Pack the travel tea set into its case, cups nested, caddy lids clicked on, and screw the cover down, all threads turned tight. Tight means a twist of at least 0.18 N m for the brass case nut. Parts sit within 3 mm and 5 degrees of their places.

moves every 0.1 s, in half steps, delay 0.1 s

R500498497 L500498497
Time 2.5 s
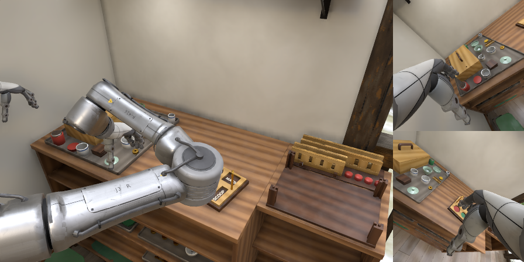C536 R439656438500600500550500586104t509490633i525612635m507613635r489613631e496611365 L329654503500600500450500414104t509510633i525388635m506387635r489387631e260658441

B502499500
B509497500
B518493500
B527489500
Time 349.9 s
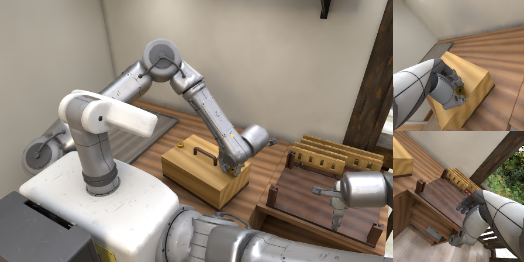C536 R594676392500600500542500591070t512508634i525594636m506594635r489594631e573593290 L529688455500600500542500409021t515471634i525434636m506434635r489439631e473584448

L499498499501600499500t501486497i499510497e450476538
L499498499501602499500t501484496i498511497
L497498497499602499500t501482495i498511496m500505498e434492561
L497498497497602500500t501482495i498512496
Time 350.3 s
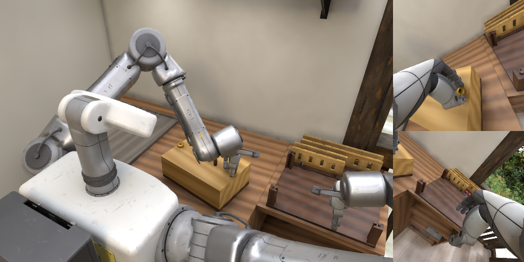C536 R593676392500600500542500591070t512508634i525594636m506594635r489594631e573593290 L529688455500600501472501404020t515470634i525434636m507434635r489440631e462579456

L496498499499604499500t501483495e420516575
L496498499499604499500t501484496
L494498497499602499500t501484496e424526563
L496498499497602500500t501484496
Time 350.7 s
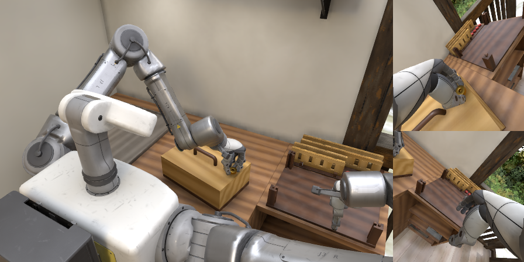C536 R594676392500600500542500591070t512508634i525594636m506594635r489594631e573593290 L529688455499600501414500449020t515470634i525433636m507434635r489440631e447581470

L496498499497602500500t501485496m499507498
L496498499497602497500t501485496
L494498500497602497500t501485496
L494498500497602500500t501485495i498514495e536498482
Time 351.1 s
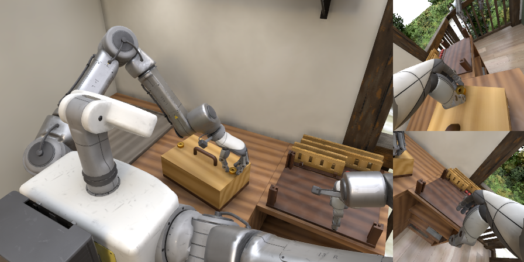C536 R594676392500600500542500591070t512508634i525594636m506594635r489594631e573593290 L529688454500600501402500519020t515469634i525433636m506434636r489440631e438583477

L496498499499604501500t501485496
L494498500499602501500t501485496
L494498500500602500500t500485496e559548493
L493498502500576500500t500485496e544552503
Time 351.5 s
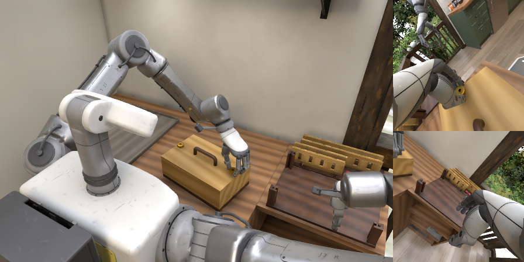C536 R594676392500600500542500591070t512508634i525594636m506594635r489594631e573593290 L529688454501600500441500581020t515469634i525433636m506434636r489440631e446585474

L493498502500536503500t500484495
L494498503t500485496
Lt500485496
Lt500486496
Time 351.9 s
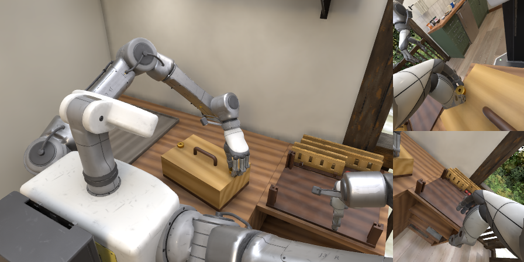C536 R594676392500600500542500591070t512508634i525594636m506594635r489594631e573593290 L529688454500600500463500593020t515469634i525433636m506434636r489440631e451590474

L493498502500500500500t500493498i499507498m500503498
Lt500501500i500499500m500501500e497512509
L494498503500474500500m500499500r500499500e476508519
L496498502500432500500t500501500
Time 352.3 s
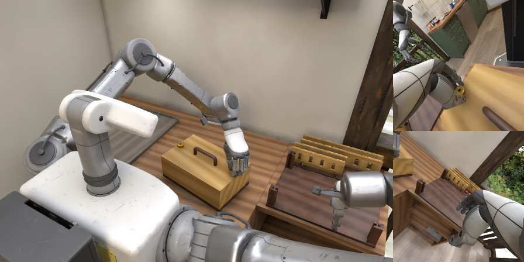C536 R594676392500600500542500591070t512508634i525594636m506594635r489594631e573593290 L529688454500600500462500593022t515470634i525431636m505433636r489440631e451591475

L496498502500406500500t500501500i500500499r500498500
L497498500500396500500t500502500i500499500m500500499r500498500
L500498500501394499500t499505500i500495500m500497499r500494500
L500496503501394499500t500503500i499494499m500495498r500491500
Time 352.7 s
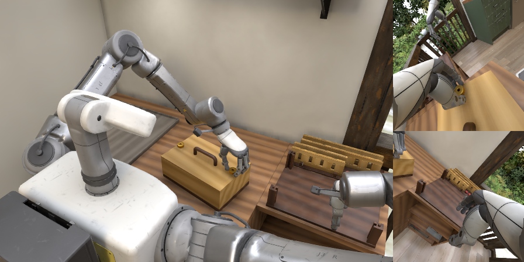C536 R593676392500600500542500591070t512508634i525594636m506594635r489594631e573593290 L529688454499600500414499551026t515472634i525429636m505429637r489438631e441586477

L497496503501396499500t500501500i499496499m501496499r500489500
L496498502501396499500t500498500i500499500m501498500
L497498500501396499500i500501500m501501500
L497498500503396500500m500501500
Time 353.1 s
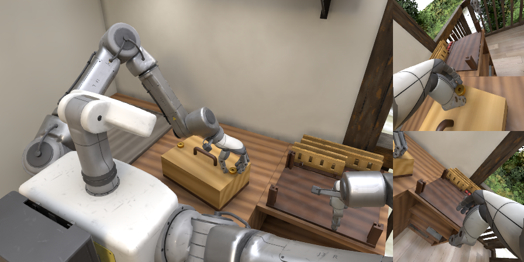C536 R593676392500600500542500591070t512508634i525594636m506594635r489594631e573593290 L529688454500600499402500480032t515473634i525425635m506425635r489427631e440580474

L497498500501394501500i500501500e577468425
L497498500503394500500
L496498502504396501500e587478403
L496498502504396501500
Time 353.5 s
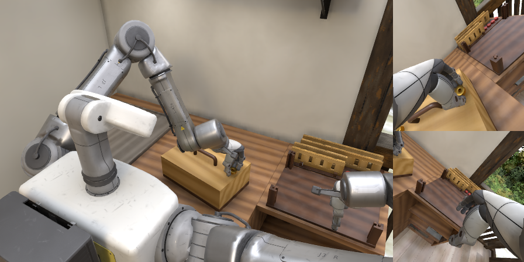C536 R594676392500600500542500591070t512508634i525594636m506594635r489594631e573593290 L529688454500600499442499419030t515472634i525426635m506426635r489426631e453574461

L497496500504396501500
L496498499501396501500e563530455
L494498500501396501500e551554490
L494500500501396501500e548564502
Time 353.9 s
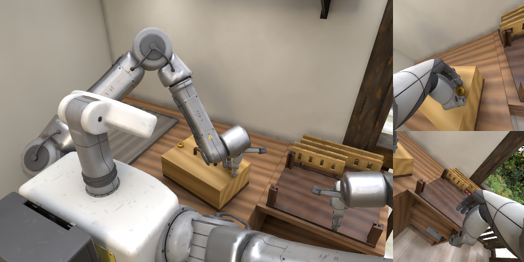C536 R594676392500600500542500591070t512508634i525594636m506594635r489594631e573593290 L529688455501600499511499401030t515472634i525426635m506426635r489426631e467575447

L494500497502420504500e535552503
L494498494500460503500
hold
hold
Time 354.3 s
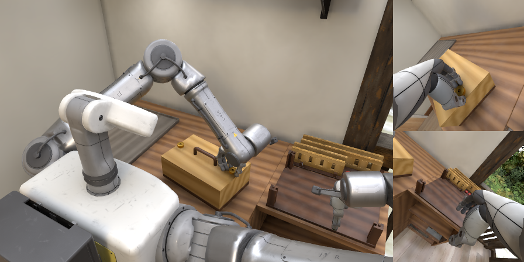C536 R594676392500600500542500591070t512508634i525594636m506594635r489594631e573593290 L529688455501600499553499415030t515473634i525426635m506426635r489426631e473584448

hold
hold
Lt500499500i500502500m500502500r500502500
Lt501496500i500505500m500505500r500505500
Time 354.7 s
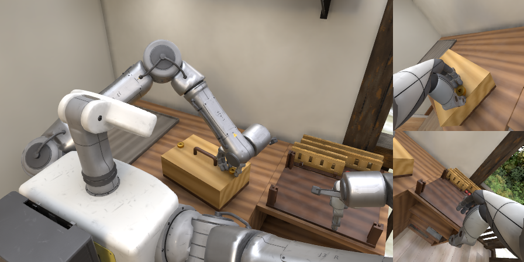C536 R593676392500600500542500591070t512508634i525594636m506594635r489594631e573593290 L529688454500600500553500415030t515473634i525426635m506426635r489426631e473584448

Li500505500
Lt500501500i500505500m500505500r500505500
Li500505500m500505500r500505500
Li500501500m500505500r500505500
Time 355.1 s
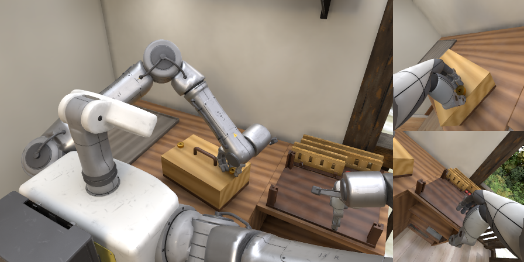C536 R593676392500600500542500591070t512508634i525594636m506594635r489594631e573593290 L529688454500600500553500415024t515472634i525431636m506432635r489432631e473584448

Lm500505500r499505500
Lt500494499i499504499m500501499r499504500
Lt501488498i499507498m500502499r500503500
Lt501489498
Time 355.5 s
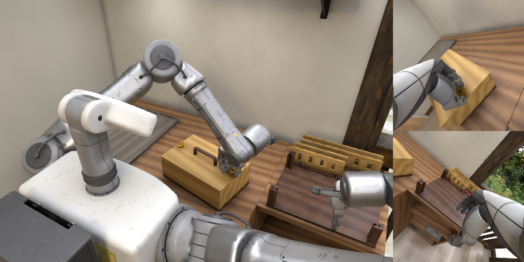C536 R593676392500600500542500591070t512508634i525594636m506594635r489594631e573593290 L529688455500600500553500415022t515472634i525433636m506434636r488438631e473584448

L497498500500510500500t501489498i499507498m500503499
L499498501500544500500t501489497i499508498m500504498
L499498501500580500500t500489497
L497498500501598499500t501488497
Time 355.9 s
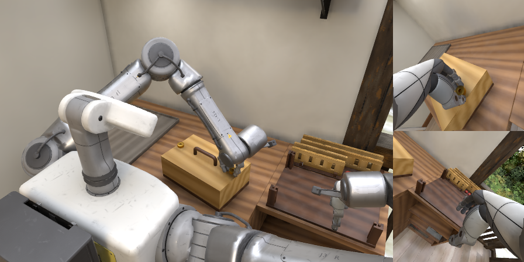C536 R594676392500600500542500591070t512508634i525594636m506594635r489594631e573593290 L529688455499600500535500406021t515471634i525433636m506434635r489439631e472583449

L497498500500602497500t501486496i499508497e444478544
L497498500499602499500t501484496i499509497
L497498500499602499500t501484495i499510496m500504498
L497498500499602499500t501484496e424512574
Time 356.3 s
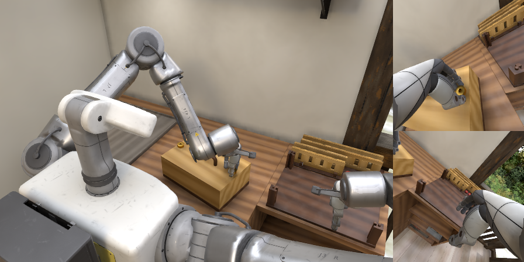C536 R593676392500600500542500591070t512508634i525594636m506594635r489594631e573593290 L529688455499600500463500407020t515470634i525433636m506434635r489439631e461578458

L496498499499602499500t500485496
L496498499499602499500t500485496i498511497e422524567
L497498500499602499500t500486496
L497498500499602499500t500486496m500505498
